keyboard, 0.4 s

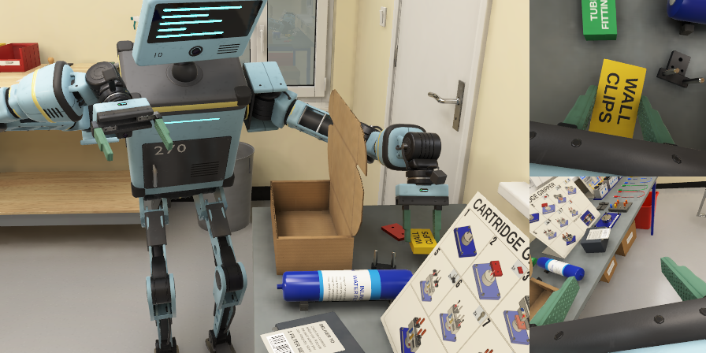R -248 315 961, 47 46 -75, -85 0 -53, 110. L 358 561 1049, -2 90 -43, -100 2 8, 53. Base. Camera 616, 0 36 93, 100 0 0

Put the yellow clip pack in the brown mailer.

L> a22 r66 w26 k2 e8 l5 x10
